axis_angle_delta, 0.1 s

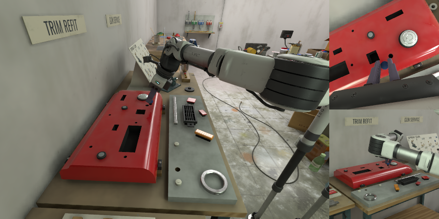R 855 -118 968, 44 -6 -90, -15 -99 0, 19. Base. Camera 752 481 1275, 6 -86 -51, -100 -8 3

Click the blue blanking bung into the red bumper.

position: 0.9 -1.9 -0.4; rotation: -0.03 -0.31 -0.95 1.6; gripper: 0.0
base: 0.0 0.0 0.0
